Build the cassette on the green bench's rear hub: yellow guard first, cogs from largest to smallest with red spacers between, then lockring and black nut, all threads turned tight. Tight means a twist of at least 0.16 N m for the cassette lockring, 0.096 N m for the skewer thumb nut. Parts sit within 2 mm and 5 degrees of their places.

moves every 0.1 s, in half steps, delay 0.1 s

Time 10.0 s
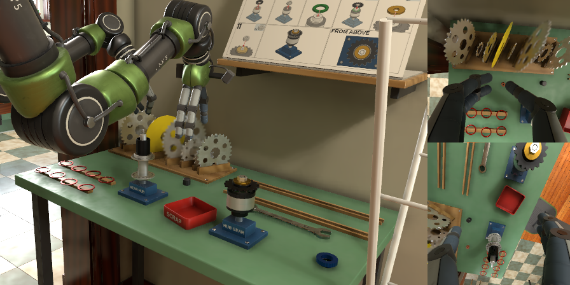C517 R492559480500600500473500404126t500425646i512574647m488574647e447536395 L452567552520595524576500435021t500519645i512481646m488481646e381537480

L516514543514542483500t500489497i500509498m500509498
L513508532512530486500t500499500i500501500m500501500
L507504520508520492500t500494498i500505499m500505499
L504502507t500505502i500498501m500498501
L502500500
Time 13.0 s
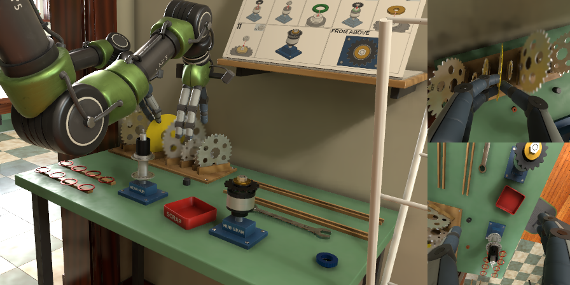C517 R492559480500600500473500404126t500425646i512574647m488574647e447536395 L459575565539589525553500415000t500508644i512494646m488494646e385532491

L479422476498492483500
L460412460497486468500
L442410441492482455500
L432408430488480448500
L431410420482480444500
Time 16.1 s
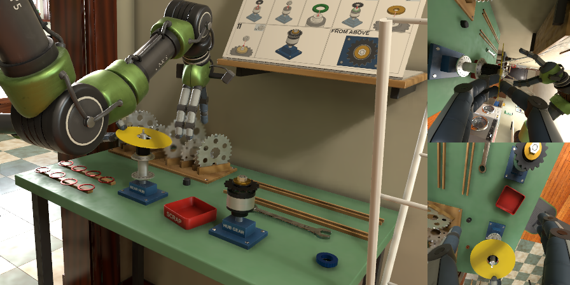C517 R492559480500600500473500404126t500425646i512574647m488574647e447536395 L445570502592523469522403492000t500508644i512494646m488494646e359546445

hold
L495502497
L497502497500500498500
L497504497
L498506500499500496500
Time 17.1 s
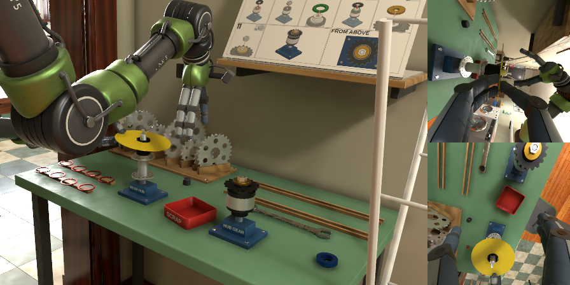C517 R492559480500600500473500404126t500425646i512574647m488574647e447536395 L444572502593520469519402493000t500508644i512494646m488494646e359546446

hold
hold
L499504498
L499510498499500498500
L500516498499500496500
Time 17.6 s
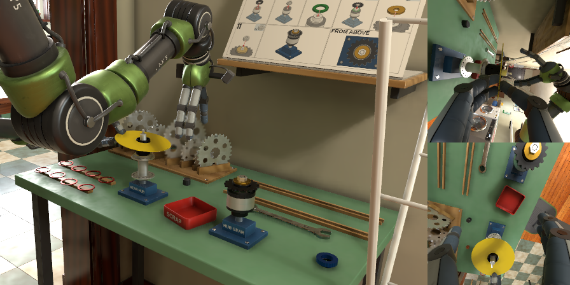C517 R492559480500600500473500404126t500425646i512574647m488574647e447536395 L444572502593520469519402493000t500508645i512494646m488494646e359546446

L500520498499500496500
L499524498499500496500
L499526498498500493500
L499526498
L500524498499500496500
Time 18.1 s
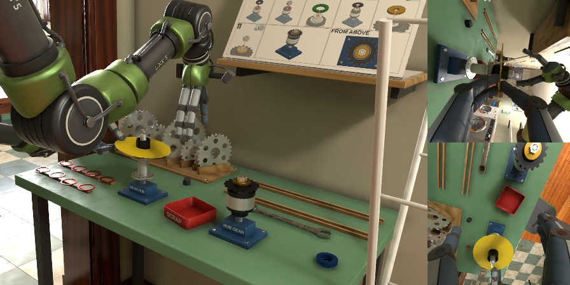C517 R492559480500600500473500404126t500425646i512574647m488574647e447536395 L444577502593516468515401495000t500508645i512494646m488494646e360546449

L499522498499500496500
L499518496t500493497i500507497m500506498
Lt500498499i500503499m500502499
Lt500501500i500499500m500499500
L500500498t500502500i500498500m500498500
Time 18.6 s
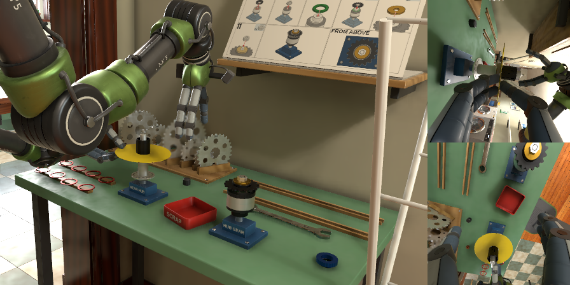C517 R492559480500600500473500404126t500425646i512574647m488574647e447536395 L444582502594513468512401496000t500509645i512494646m488494646e362546452

Lt500503500i500496500m500497500
Lt500504500i500496500m500496500
Li500496500
Li500496500m500496500
Lt500501500i500497500m500497500
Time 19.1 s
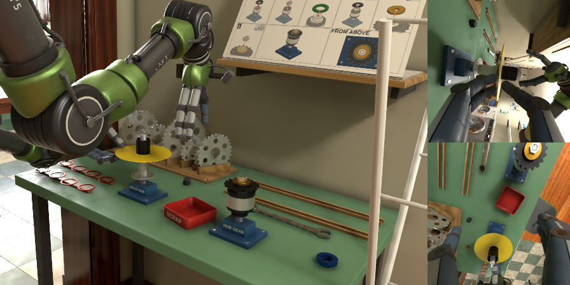C517 R492559480500600500473500404126t500425646i512574647m488574647e447536395 L444582502594513468512401496007t500513645i512490646m488490646e362546453

L499498498t500501500
hold
L490498500i500499500m500499500
L481498504
L471494508
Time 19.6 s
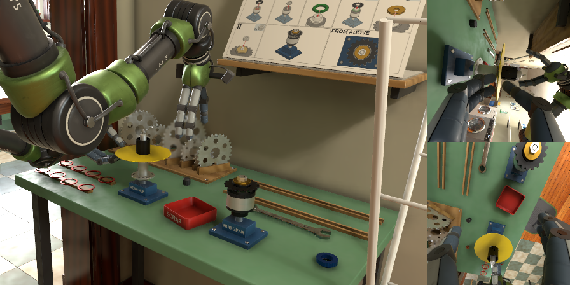C517 R492559480500600500473500404126t500425646i512574647m488574647e447536395 L444582502594513468512401496011t500515645i512487646m488487646e362546453

L467490511t500503500i500498500m500498500
L473486516508500502500
L486484525519502509500
L498474543535502517500
L502466560547502526500i500499500
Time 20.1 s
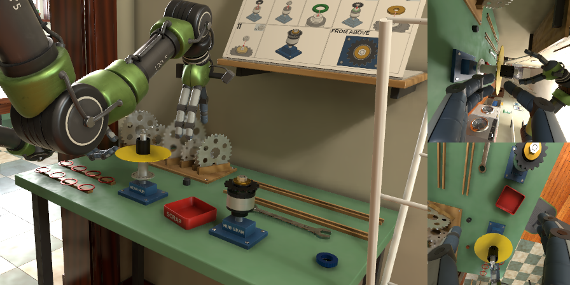C517 R492559480500600500473500404126t500425646i512574647m488574647e447536395 L438580505594516469514401492015t500517645i512485646m488485646e361546452

L505460573557502530500
L506458580560502535500
L511456581559502537500
L518456580559502537500
L530460581559502539500
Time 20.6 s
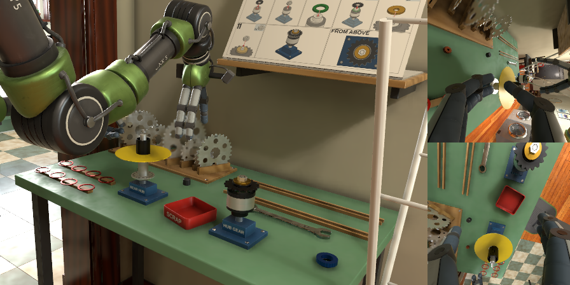C517 R492559480500600500473500404126t500425646i512574647m488574647e447536395 L440573523584551482537421451016t500517645i512484646m488485646e363545458

L544464581558504541500
L564470575556506542500
L582474571553510544500
L596482562551510545500
L602488553547510546500
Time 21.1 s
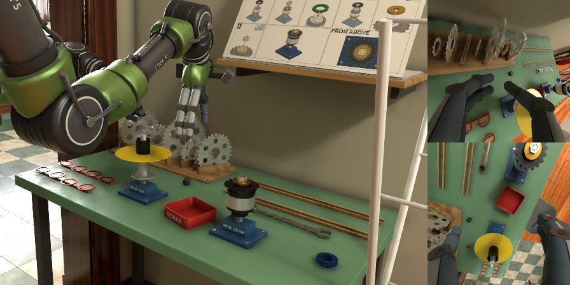C517 R492559480500600500473500404126t500425646i512574647m488574647e447536395 L450567539566575502552457426016t500517645i512484646m488485646e370542471

L595492541540510540500
L581494532533508535500
L558494522523506524500
R499498498 L538496513515502516500
L518498504508502508500
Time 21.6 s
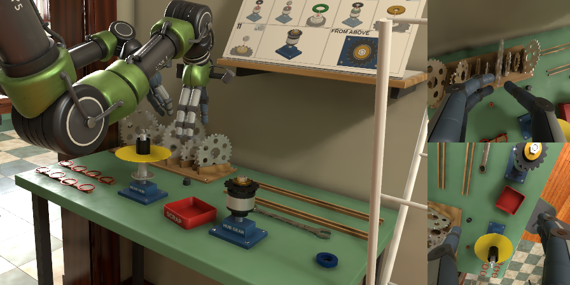C517 R492559480500600500473500404126t500425646i512574647m488574647e447536395 L469566550542588522553496415016t500517645i512484646m488485646e385535483

L506498499
hold
hold
L504508501500498500500
L511518505
L515528508
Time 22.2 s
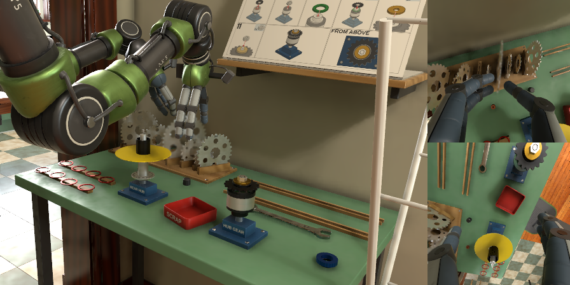C517 R492559480500600500473500404126t500425646i512574647m488574647e447536395 L471567551540588524553500415016t500517645i512484646m488485646e388534484

L516530510
L515528508
L511522505t500497500i500504500m500503500
L506514501m500504500
Lt500496500i500505500m500504500
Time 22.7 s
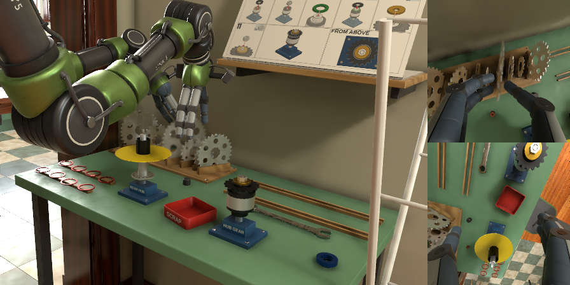C517 R492559481500600500473500404126t500425646i512574647m488574647e447536395 L474573553540588525553500415015t500517645i512484646m488485646e390532486

Lt500496500i500505500m500504500
Li500505500m500504500
Lt500496500i500505500m500504500
Lt500496500i500505500m500505500
Li500504500m500505500
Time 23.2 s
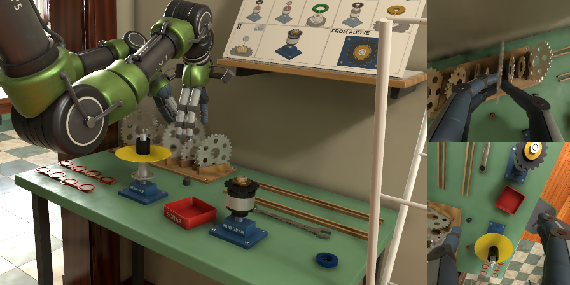C517 R492559480500600500473500404126t500425646i512574647m488574647e447536395 L474574553540588525553500415003t500511645i512492647m488491646e390532486

L499496498t500501500i500501500m500501500
L499484498t500493497i500506497m500505497
L499470496t500485492i500512494m500511494
L493448494499498496500t500479488i500516491m500515492
L482434488496496489500t500481489m500514493
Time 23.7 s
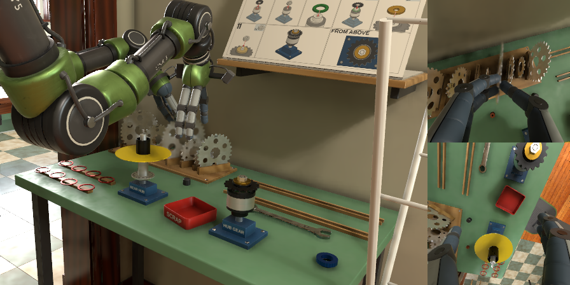C517 R492559481500600500473500404126t500425646i512574647m488574647e447536395 L474573553540588525553500415000t500509645i512494646m488494646e390532486

L459426476492492473500
L435428462487486458500
L415432451480482446500
L406434445475480441500
L406438436471480442500
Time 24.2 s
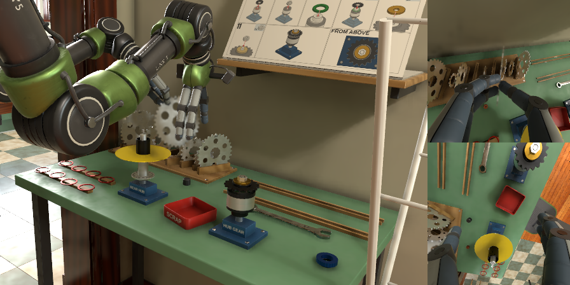C517 R492559481500600500473500404126t500425646i512574647m488574647e447536395 L465558548556580522557482420000t500508644i512495646m488495645e379539479

L412446428466482443500
L425462418462486446500
L437476411454488450500
L451492406450492453500
L464504403446496458500
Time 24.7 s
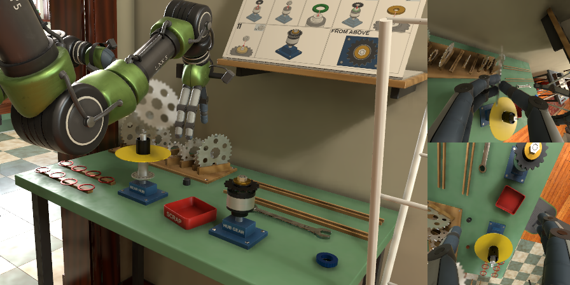C517 R492559481500600500473500404126t500425646i512574647m488574647e447536395 L448547532582556514551441438000t500508644i512495646m488495645e363546457

L478516404443500462500
L487524406441502463500
L493530408440504465500
L495534410440506469500
L496544423447506473500
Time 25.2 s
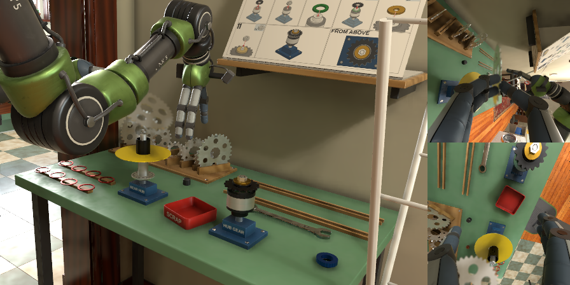C517 R492559480500600500473500404126t500425646i512574647m488574647e447536395 L444550512595532496529409471000t500508644i512495646m488495645e356546437

L496552437458504480500
L497560460474502488500
L497562479487502493500
L498552493
L499536498
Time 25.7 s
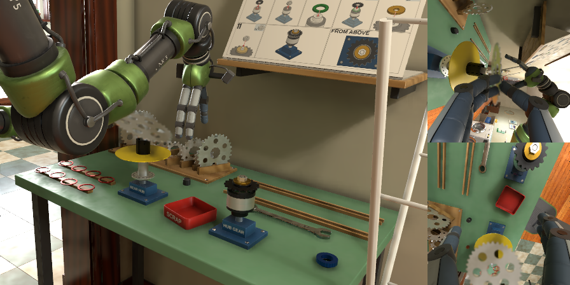C517 R492559480500600500473500404126t500425646i512574647m488574647e447536395 L443561500598515487515401498000t500508644i512495646m488495645e353545432

L499518498
L499506498
hold
hold
hold
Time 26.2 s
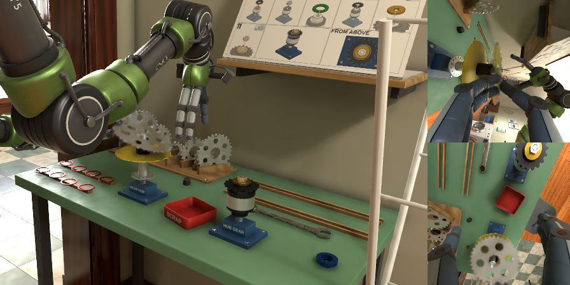C517 R492559481500600500473500404126t500425646i512574647m488574647e447536395 L443566499598515486515401498000t500508644i512495645m488495645e354545433

L500502498499498494500
L500506500499496487500
L498512500498492481500
L498514500497492479500
L499514498497494485500
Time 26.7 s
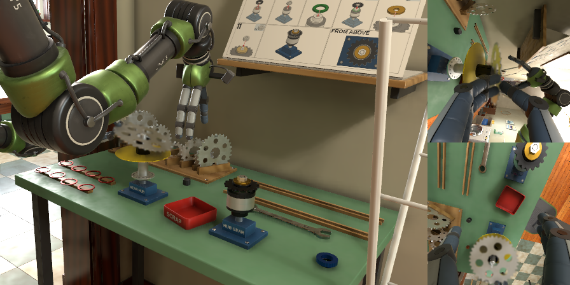C517 R492559480500600500473500404126t500425646i512574647m488574647e447536395 L443568500599508489508400499000t500508644i512495645m488495645e354545434

L499512498
L496506499499498496500
L496504499
L494500499
L495500497500500498500
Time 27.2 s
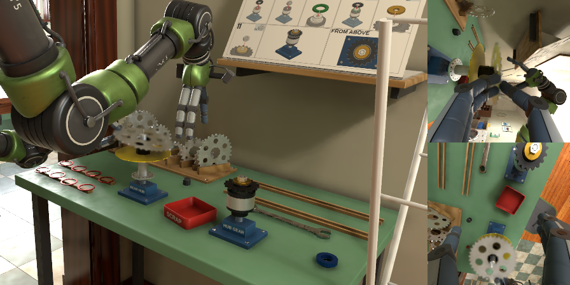C517 R492559480500600500473500404126t500425646i512574647m488574647e447536395 L443570500600502491502400500000t500508644i512495645m488495645e354545436

L497502497501500496500
L499506498499500496500
L498508500499500494500
L499508498499500494500
L499506498499500494500
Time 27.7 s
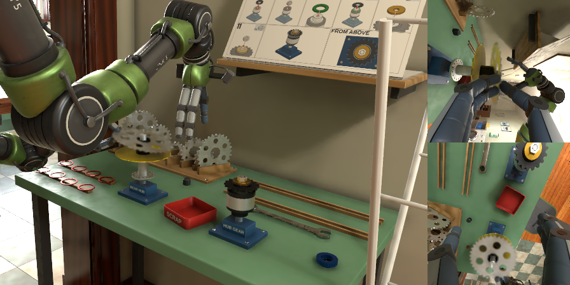C517 R492559480500600500473500404126t500425646i512574647m488574647e447536395 L442571500600500491500400501000t500508644i512495645m488495645e355545437

L499504498
L500502498
hold
hold
L499504498500500500500
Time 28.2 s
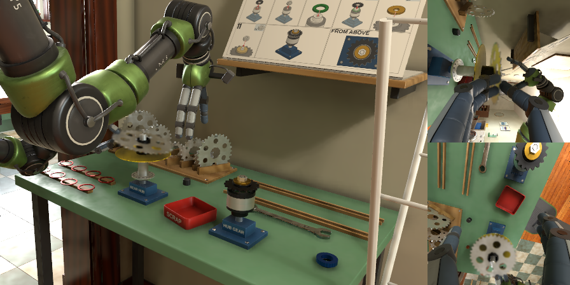C517 R492559480500600500473500404126t500425646i512574647m488574647e447536395 L442572500600498491498400501000t500509644i512495645m488495645e355546438

L499512498501500504500
L499518498500500508500
L499522498502500511500
L499522498502500511500
L499520498502500511500t500486493i500511495m500510495
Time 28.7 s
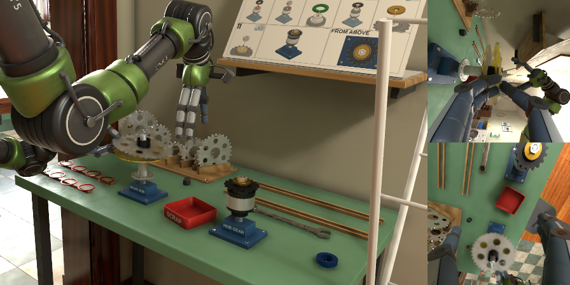C517 R492559480500600500473500404126t500425646i512574647m488574647e447536395 L442576500600503491503400501000t500508644i512495645m488495645e356546438

L499508498t500495498i500504499m500504499
L499498498t500501500i500499500m500499500
L492494498t500502500i500498500m500498500
L484494500t500503500i500497500m500497500
L471492501t500503500m500497500
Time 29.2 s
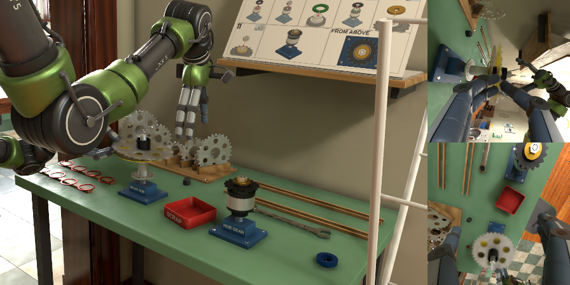C517 R492559480500600500473500404126t500425646i512574647m488574647e447536395 L442577500599506491507400500001t500511644i512493646m488493646e355546438

L462490503500500502500t500503500i500497500m500497500
L470490507500502508500t500512501i500486500m500485500
L481492512502504517500t500521501i500480500m500476500
L489494520504508534500i500479501
L491494529504510550500i500486500m500487500
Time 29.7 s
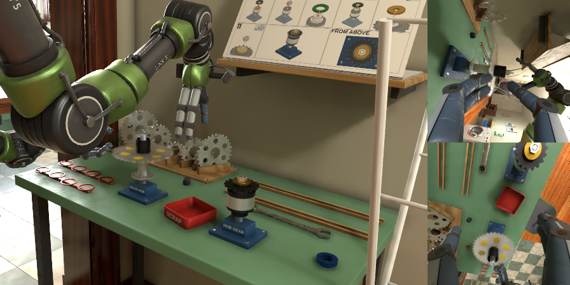C517 R492559480500600500473500404126t500425646i512574647m488574647e447536395 L436576502599513490513401500034t500527645i512477646m488475646e356545435

L490498533502510562500
L490500535501508566500t500502500m500498501
L488506532498504567500
L491510531498498569500i500499500
L492518525496494569500
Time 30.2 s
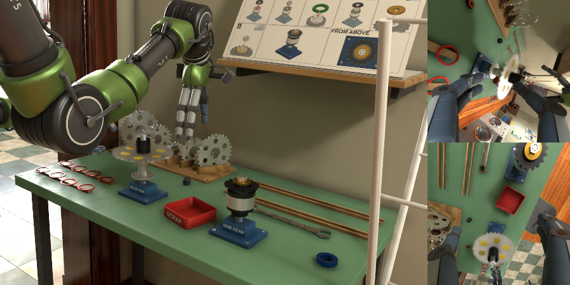C517 R492559480500600500473500404126t500425646i512574647m488574647e447536395 L434578509582555484556417497051t500534645i512467646m488466647e357545436

L496524518494488568500
L499530512492484566500
L500534508492480566500
L501538504493474564500
L501542502498468561500
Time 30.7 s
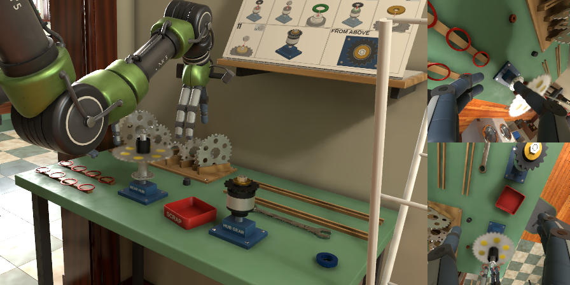C517 R492559480500600500473500404126t500425646i512574647m488574647e447536395 L432585513546588485589455509051t500534645i512467646m488466647e356546439

L502546500502462558500
L501546502506460553500
L501544502510460546500
L502538500513464538500
L500530500512472528500
